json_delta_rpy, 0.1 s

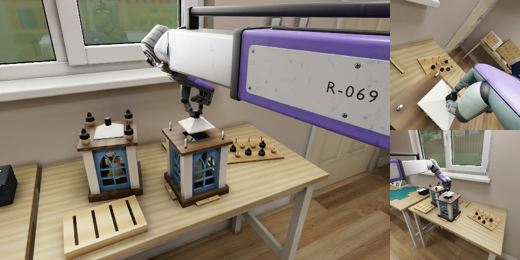R 717 43 270, 0 -2 -100, 22 -97 2, 0, tips 16 35 121, 16 63 122, 7 33 70, -8 29 64, -17 31 57. Base. Camera 88 312 550, 82 -35 -44, -39 -92 1

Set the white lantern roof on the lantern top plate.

{"arm": {"position": {"x": 0.0, "y": 0.4, "z": -2.3}}}
